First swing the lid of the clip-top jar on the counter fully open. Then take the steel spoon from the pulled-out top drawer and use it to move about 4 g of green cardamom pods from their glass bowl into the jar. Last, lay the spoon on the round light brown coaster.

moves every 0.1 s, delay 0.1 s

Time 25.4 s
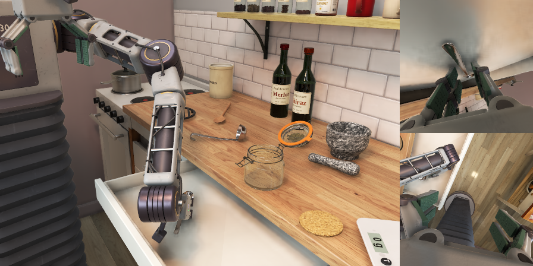C521 R429529402499600500425499433112e335486371 L482630445513557581401500516032e468540482

L498499501500500500468
hold
hold
hold
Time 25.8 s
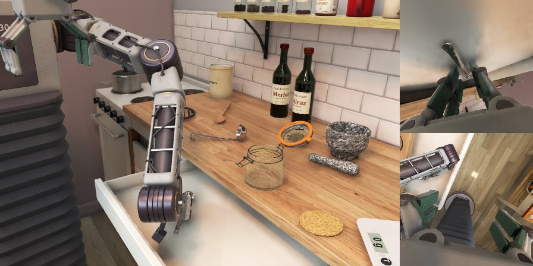C521 R429529402499600500425499433112e335486371 L482630445513557581401500516019e468540482

hold
hold
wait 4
L499495501
L500488501
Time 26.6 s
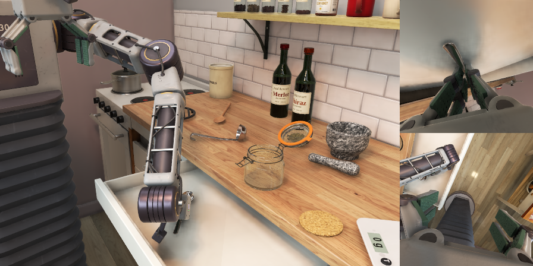C521 R429529402499600500425499433112e335486371 L482630445513557581401500516008e468540482

L502472503
L506457506500500500500
L516449512498501501500e516469521
L525448518497502504500e517468527
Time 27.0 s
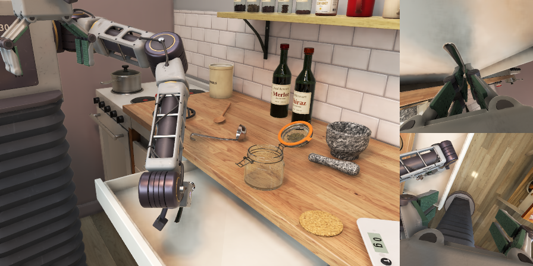C521 R429529402499600500425499433112e335486371 L483620446514557581401500516008e472534487

Re502502500 L531452522495503507500e516469535
L535455525493505509500e515472542
L537460528491507510500e513476546
L538462530490508510500e510480547
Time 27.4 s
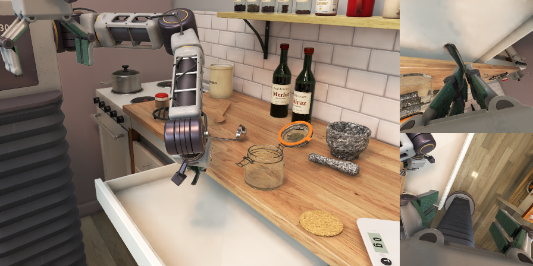C521 R429529402499600500425499433112e335486371 L497600455512565575403493522008e480520504

L539465531489509510500e506483549
L540468532488509511500e503489547
L541471534488510511500e500493546
L542473535487511510500e498497544
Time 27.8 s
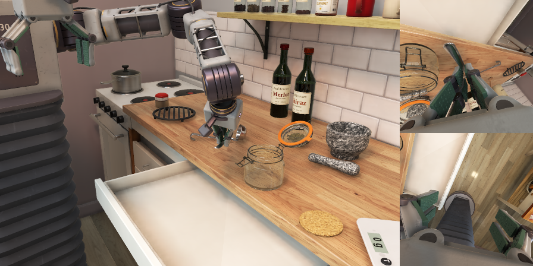C521 R429529403499600500425499433112e335486371 L514585468509579561409482536008e483512527

L542475535487512509500e496499540
L542478537487513509500e494499536
L542481537486514509500
L542484538485514508500
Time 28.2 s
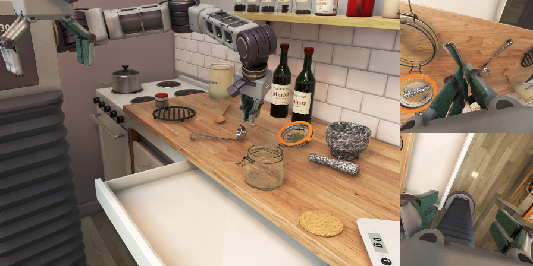C521 R429529403499600500425499433112e335486371 L533575484505590542420478556008e481511547

L542488540484515507500
L542493541483516507500
L539500539483517506500
L534507536483517504500
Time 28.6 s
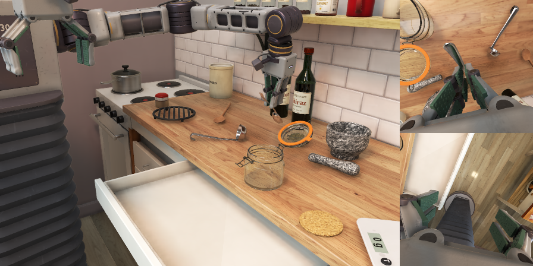C521 R429529403499600500425499433112e334487371 L553571501499598518437485576008e478514559

L522512526487513502500
L510513515491509501500
L502507506496505500500
hold
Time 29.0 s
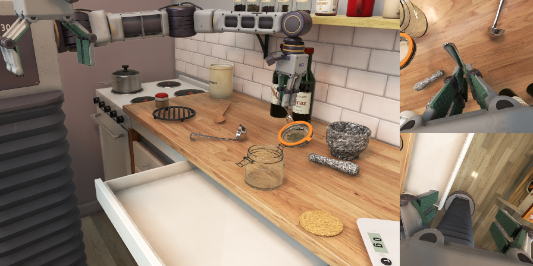C521 R429529403499600500425499433112e334487371 L564576512496600499453499588008e477517563

L497498499
L497498499500500500500
L498499500
L499501500499500501500e502495492
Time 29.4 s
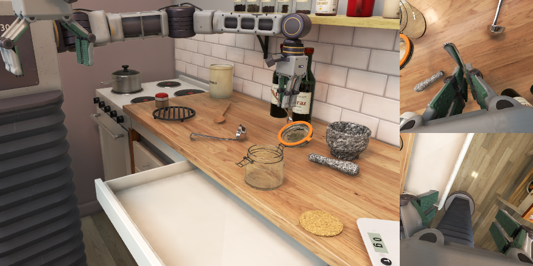C521 R429529402499600500425499433112e334487371 L564577513496600498455500589008e477518563

L500504501e505498490
L501508502499500502500e505502488
L500514502498500503500e505502487
L500514502e505502489
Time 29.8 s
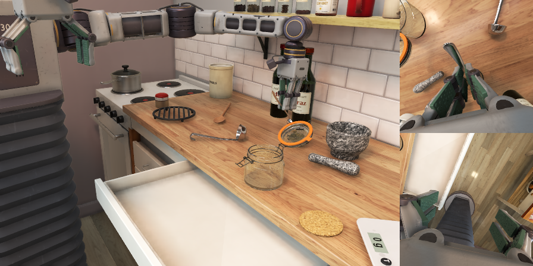C521 R429529403499600500425499433112e334486371 L565580513494600496455500589008e478517562

L500511502e505504491
L500509502
L500508501501500499500
L499507501502500497500
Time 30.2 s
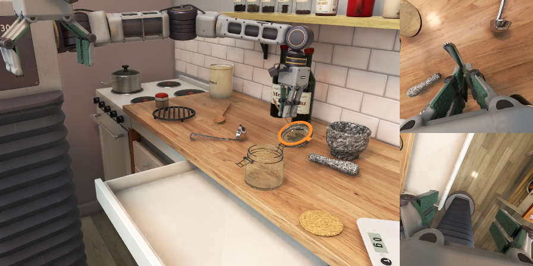C521 R429529403499600500425499433112e334487371 L566586514492600495455501589008e478518560

L498505501503500495500
L496505500504500492500
L493505498505500489500
L492506497506500487500
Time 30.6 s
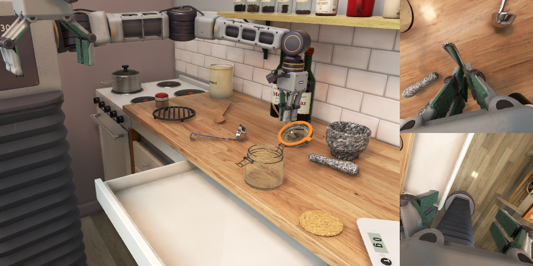C521 R429529402499600500425499433112e334487371 L566590514499600500455500589008e477519563

L492506497506500487500
L493506497506500487500
L493507497507500487500
L494508498507500487500
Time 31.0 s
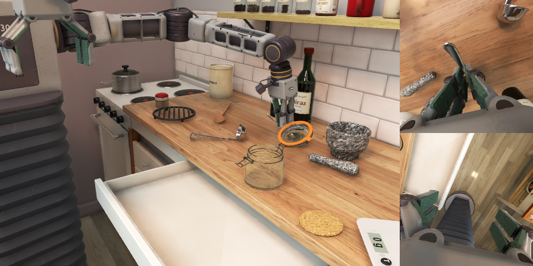C521 R429529403499600500425499433112e334487371 L563593513519598509455501589008e474521571

L494507498506500488500
L495506499505500489500
L496505499505500489500
L497504499505500490500
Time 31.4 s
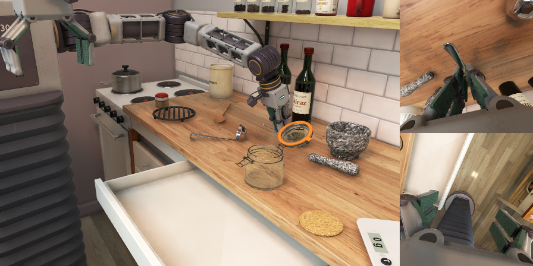C521 R429529402499600500425499433112e334487371 L561597512537591518455501589008e472522574

L498503500505500490500
L499501501505499491500
L498500501504499492500
L496498499504500493500
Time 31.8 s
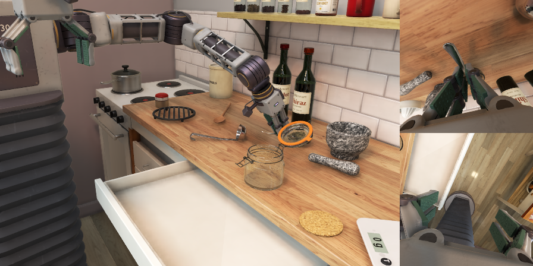C521 R429529403499600500425499433112e334487371 L561599512549583524455501589008e472523574

L494496498504500493500
L492493497504500493500
L491492497504500493500
L491494496504500491500
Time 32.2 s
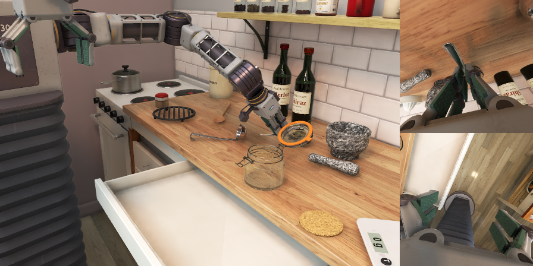C521 R429529403499600500425499433112e334487371 L559598511558576529455500589008e472524574

L492498497505500489500
L494502498507500486500
L495504498508500484500
L496503498509500484500
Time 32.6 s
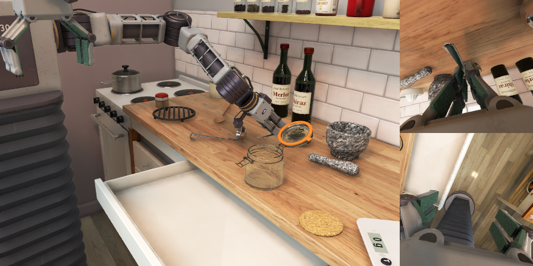C521 R429529403499600500425499433112e334487371 L557598510569563535455501589008e472524573

L498501500509500484500
L500498501508500484500
L500496502507500485500
L500495502505500489500
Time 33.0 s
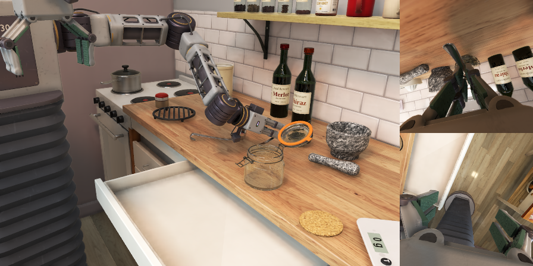C521 R429529402499600500425499433112e335487371 L557599509582540541455500589008e475526567

L500495501504500493500
L500496501502500496500e502505494
hold
hold
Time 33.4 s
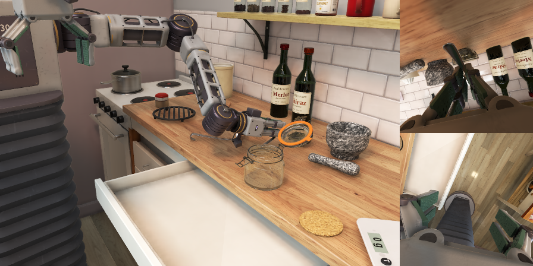C521 R429529403499600500425499433112e334487371 L557598510586527543456500590008e476528565

hold
L498498500
hold
hold
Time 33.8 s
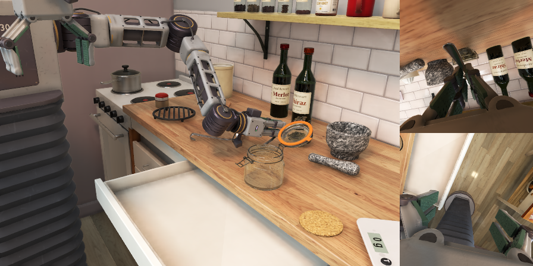C521 R429529403499600500425499433112e334487371 L557599510586527543456500590008e476528565

L498494500
L498489500
L496482497
L493476493500501501500
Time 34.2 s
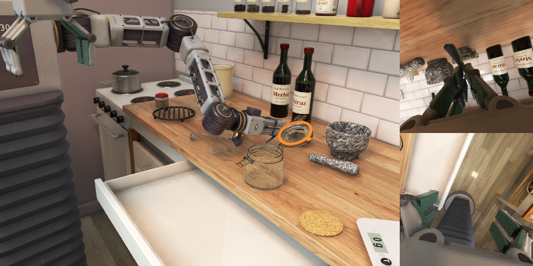C521 R429529403499600500425499433112e334487371 L557597509586527543456500590008e476528566

L487471485500502501500
L482470478500502501500
L479473472499502501500
L477477468499503501500
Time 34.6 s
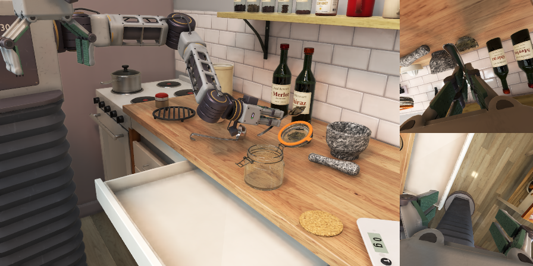C521 R429529403499600500425499433112e334487371 L553586503587529540458500591008e475526568

L476481466500503501500
L475485465500503502500
Re503501501 L474488464500503502500e510494474
L473490463499503501500e510494471
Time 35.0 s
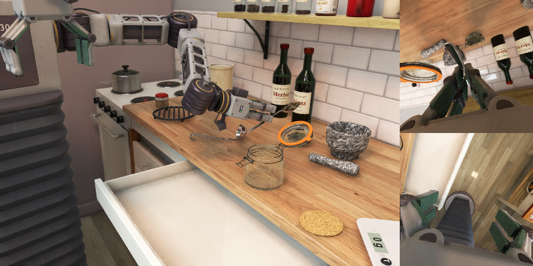C521 R429529402499600500425499433112e335487371 L543578489588532536462500592008e478525562

L473492463499503501500e510497469
L473495463500503501500e509499468
L474498463500503501500e508499466
L474501463499504501500e506499464
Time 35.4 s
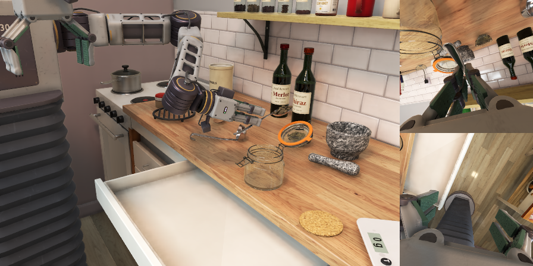C521 R429529403499600500425499433112e335486371 L532576473589534532466500594008e481523550

L474504464499504501500
L474508465499504502500
L477515470499504502500
L482520478498503504500
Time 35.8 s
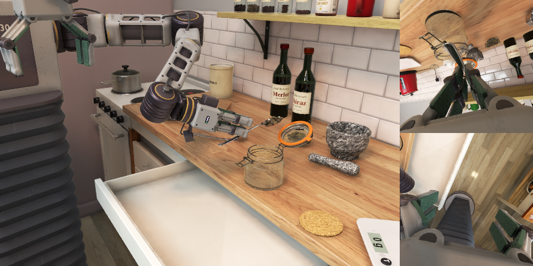C521 R429529402499600500425499433112e335486371 L521578457589536527471500596008e484523536

L491512489495502511500
L499498498492502519500
L503491503489501522500
L504491504486500521500
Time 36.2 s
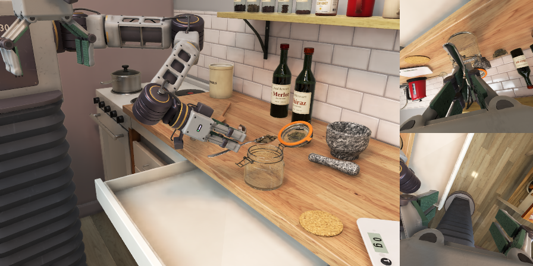C521 R429529402499600500425499433112e335486371 L517584451583552521474502597008e484525535

L505492504483499517500
L505492504481497514500
L504494504479495511500
L504495504478494508500
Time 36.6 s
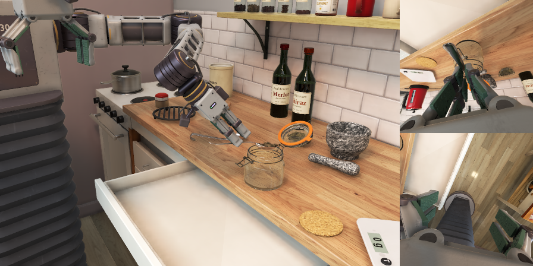C521 R429529403499600500425499433112e335486371 L519581452565575506470518594008e482524549

L503497505478493505500
L502497505478491503500
L501497504477490502500
L500497503478490502500
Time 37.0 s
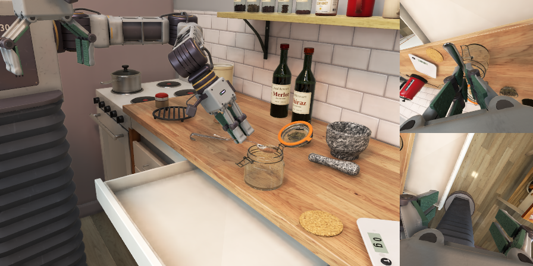C521 R429529403499600500425499433112e335487371 L521580454558580487457544579008e478524562

L500498503478489501500
L500499503478488501500
L499499503479488500500
L499499502480487499500
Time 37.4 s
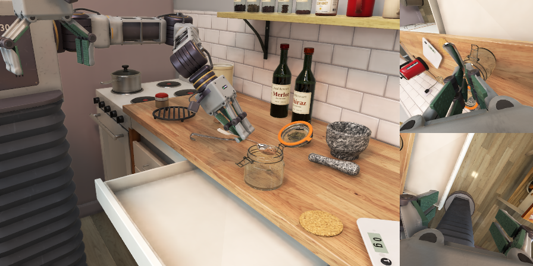C521 R429529403499600500425499433112e335487371 L522580455560574471445565552008e473525572

L498500501480487499500
L497500501481488498500
L497500501484489497500
L497500501487491497500
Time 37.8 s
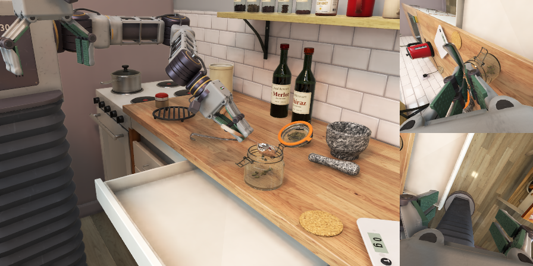C521 R429529403499600500425499433112e335487371 L522581456567563462439577520008e470526576

L498499500491494498500
L498499500495496499500
hold
hold
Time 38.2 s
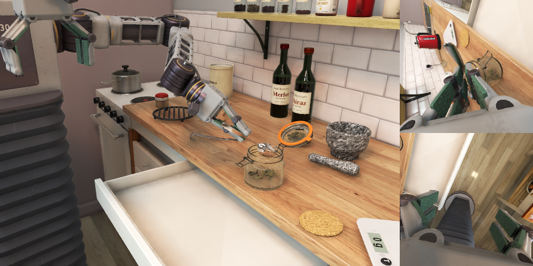C521 R429529403499600500425499433112e335487371 L522581456573556461440580502008e470527577

hold
hold
hold
L499491500
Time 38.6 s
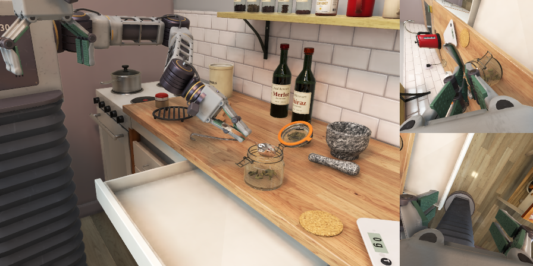C521 R429529403499600500425499433112e335487371 L521582456573556461440580502008e470527577

L499483500
L498470498504503498500
L499461495509507495500
L504468485517512491500
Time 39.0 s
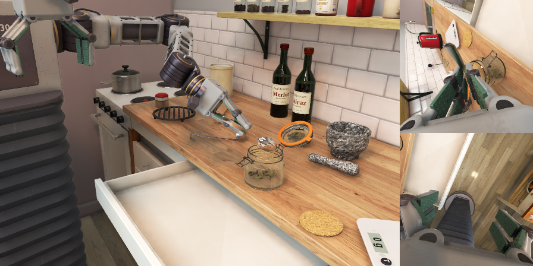C521 R429529403499600500425499433112e335487371 L522575456573556461441580505008e470526577

L510482475523517487500e516497473
L515497468526519485500e519498466
L518507465527520485500e519498462
L518516465527520485500
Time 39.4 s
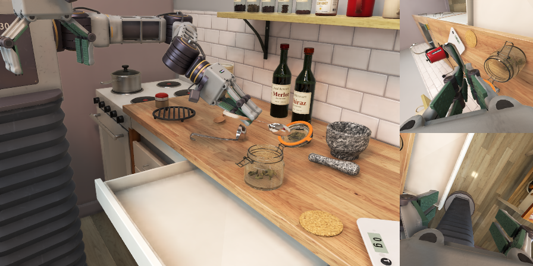C521 R429529403499600500425499433112e335486371 L526567446574556462460582542008e475524568

L520518466526520485500
L520522467527520485500
L521526467527520485500
L522531468527520486500
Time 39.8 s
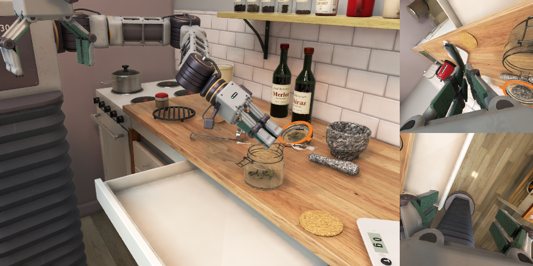C521 R429529403499600500425499433112e335487371 L536576431574555462495561579008e481525552

L522534471527519486500
L520537475526519486500
L517538480525518487500e501505461
L511532489519514490500e500505471
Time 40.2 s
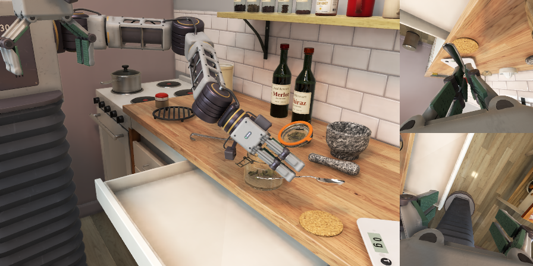C521 R429529402499600500425499433112e335487371 L546591418575555463529523593008e484527534

L505522496512509493500e499503482
L500514501506504497500e499505491
hold
L498499501500500500500
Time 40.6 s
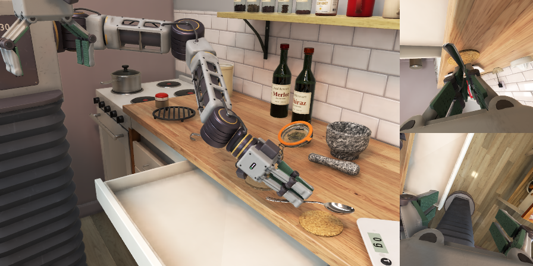C521 R429529403499600500425499433112e335486371 L550601414575554463544500590008e484528526

hold
hold
L498500500
L499501500
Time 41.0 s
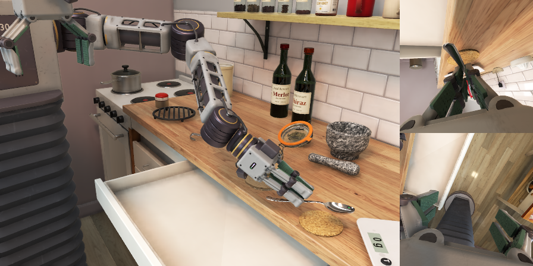C521 R429529403499600500425499433112e335486371 L550601414575554463544500590008e484529526

L499504500
L500506500
L500508499
L500508499
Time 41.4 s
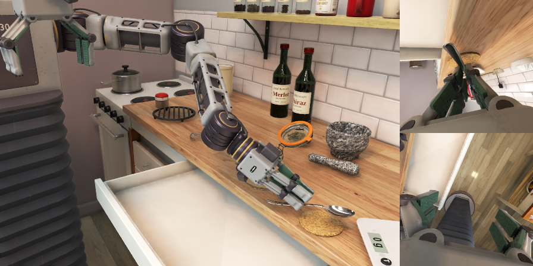C521 R429529403499600500425499433112e335486371 L550604414575554463544501590008e484530525

L500507499
L500507500
L500505500
L500502500
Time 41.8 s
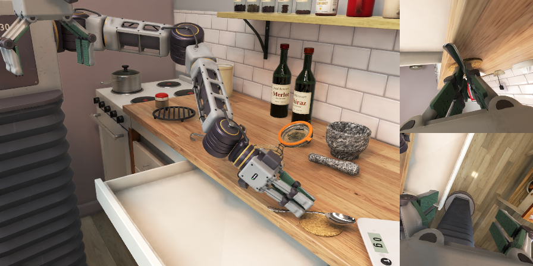C521 R429529403499600500425499433112e335486371 L551608414575554463544500590008e483532523

hold
L498499500500500500516
hold
hold
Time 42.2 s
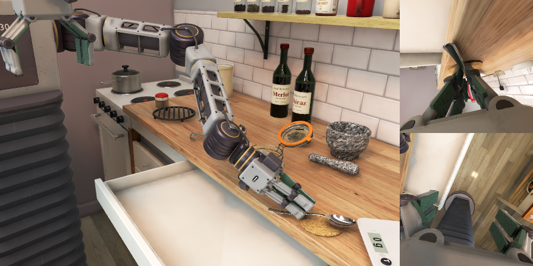C521 R429529403499600500425499433112e335486371 L551609414575554463544501590008e483532523

hold
hold
hold
L498493500
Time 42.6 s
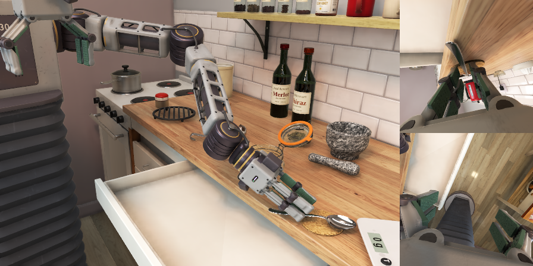C521 R429529403499600500425499433112e335486371 L551609414575554463544500590024e483532523

L497486501500500500540
L495474502500500500540
L493466503500500500540
L491460504500500500540
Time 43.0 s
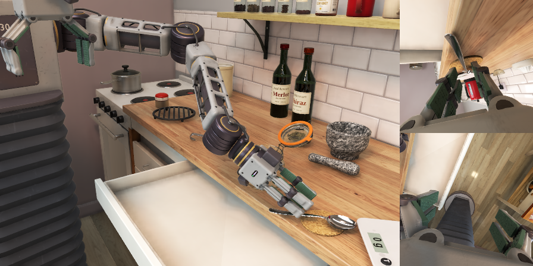C521 R429529402499600500425499433112e335486371 L551604414575554463544501590040e484530525

L489459505500500500540
L488461506e501485511
L488465506e500486508
L491474504
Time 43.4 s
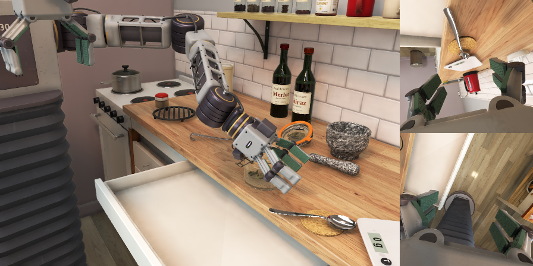C521 R429529403499600500425499433112e335486371 L547588416575554462544501590100e484524532

L494483502
L496493501
hold
hold
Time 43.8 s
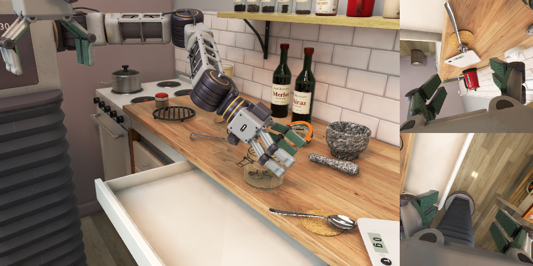C521 R429529403499600500425499433112e335486371 L544580417575554463544501590099e484521535

hold
hold
hold
hold
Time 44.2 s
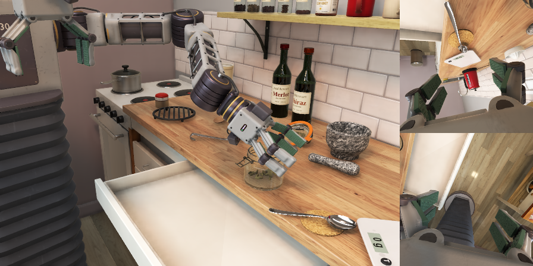C521 R429529403499600500425499433112e335486371 L544580417575554463544501590099e484521535

hold
hold
hold
hold
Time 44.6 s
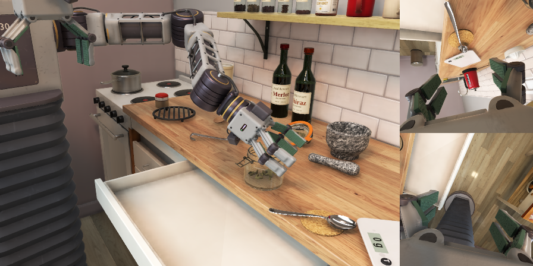C521 R429529403499600500425499433112e335486371 L544580417575554463544501590099e484521535

done
